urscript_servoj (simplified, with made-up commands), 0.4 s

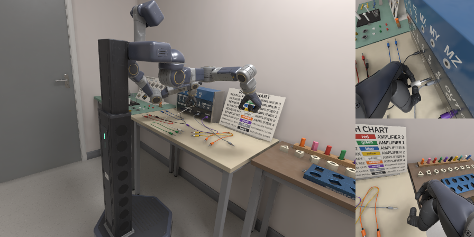R joints -1 91 83 104 -58 -102 -52, 419 -439 248, 10 42 -90, 80 -57 -17, 12, tips 17 28 106, 17 66 108, 7 44 74, -10 40 66, -21 39 59. L joints 2 51 -39 66 -1 -103 128, 629 123 114, 40 -24 -88, 1 -97 26, 1, tips 18 -36 105, 19 -59 107, 6 -46 62, -10 -43 56, -22 -42 51. Torso joints 614. Base. Camera -511 -910 496, 65 70 -30, 74 -67 6
right: servoj([-0.0166, 1.5914, 1.4550, 1.8087, -1.0137, -1.7818, -0.9071])
right: rq_move(224)
right: set_thumb([0.017, 0.028, 0.106])
right: set_index([0.017, 0.066, 0.108])
right: set_middle([0.007, 0.044, 0.074])
right: set_ring([-0.010, 0.040, 0.066])
right: set_little([-0.021, 0.039, 0.059])
left: servoj([0.0321, 0.8975, -0.6730, 1.1496, -0.0090, -1.7953, 2.2256])
left: rq_move(251)
left: set_thumb([0.018, -0.036, 0.105])
left: set_index([0.019, -0.059, 0.107])
left: set_middle([0.006, -0.046, 0.062])
left: set_ring([-0.010, -0.043, 0.056])
left: set_little([-0.022, -0.042, 0.051])
set_torso([0.614])
set_base([0.000, 0.000, 0.0000])

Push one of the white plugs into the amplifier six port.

right: set_thumb([0.017, 0.028, 0.107])
right: set_middle([0.007, 0.044, 0.073])
right: set_ring([-0.010, 0.040, 0.065])
left: servoj([0.0224, 0.9146, -0.6669, 1.1013, -0.0071, -1.7584, 2.2215])
left: rq_move(255)
left: set_thumb([0.021, -0.050, 0.097])
left: set_index([0.022, -0.044, 0.098])
left: set_ring([-0.010, -0.044, 0.056])
left: set_little([-0.022, -0.042, 0.050])
set_base([0.000, 0.000, 0.0002])
